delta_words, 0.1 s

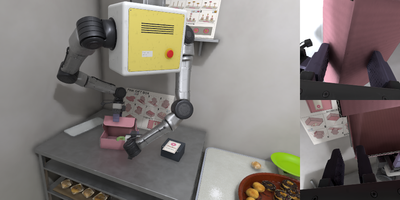R -59 587 998, 1 13 99, -100 3 1, 24. L -182 543 1104, -2 94 -35, 6 35 93, 65. Base. Camera 722, 2 34 94, 100 -5 0

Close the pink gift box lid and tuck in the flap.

R away 1 tipaway 0 L down 2 tipaway 0 close 1 B500500500
